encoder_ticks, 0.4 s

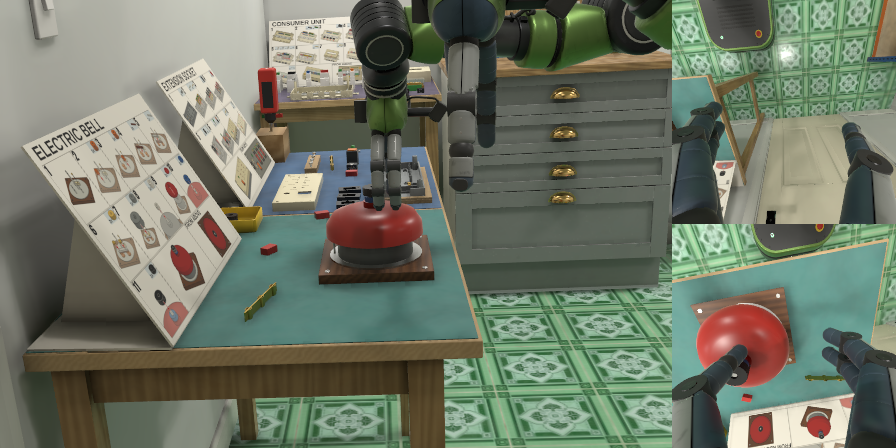R joints -13 4 93 -35 -105 -80, 473 -183 952, 1 8 -100, 8 99 8, 83, tips 0 -50 146, 12 50 146, -12 50 147. L joints 0 -4 128 -43 -110 -120, 411 291 1114, 0 0 -100, 17 98 0, 126, tips 0 75 145, 12 -74 147, -12 -74 147. Torso joints 809. Base. Camera 480 930 1255, 6 -95 -30, -100 -5 -6
1905,2088,3107,1652,852,1143,83,0,-50,146,12,50,146,-12,50,147,2045,2006,3508,1563,796,681,126,0,75,145,12,-74,147,-12,-74,147,809,0,0,2048

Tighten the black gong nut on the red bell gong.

1919,2086,3107,1643,857,1128,68,0,-41,146,12,40,146,-12,40,147,2045,2005,3509,1563,796,681,126,0,75,145,12,-74,147,-12,-74,147,809,0,0,2048
